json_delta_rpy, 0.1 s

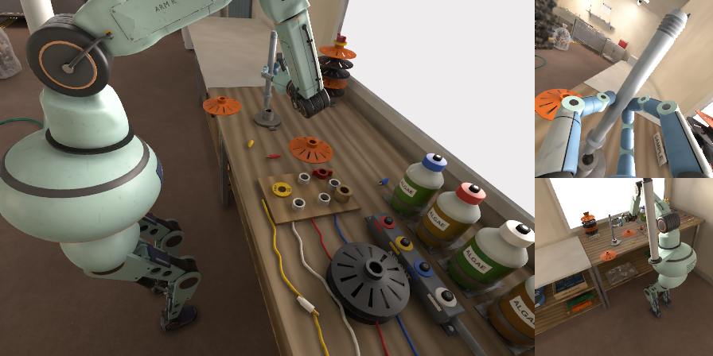R 515 140 1002, 9 100 -1, 100 -9 0, 13, tips 0 -21 145, 6 10 141, -5 10 141. Base. Camera 6 -614 1324, 44 60 -67, 85 -51 10

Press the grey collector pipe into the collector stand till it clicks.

{"arm": {"position": {"x": -0.1, "y": 0.3, "z": -1.1}, "grip": 0.00}}
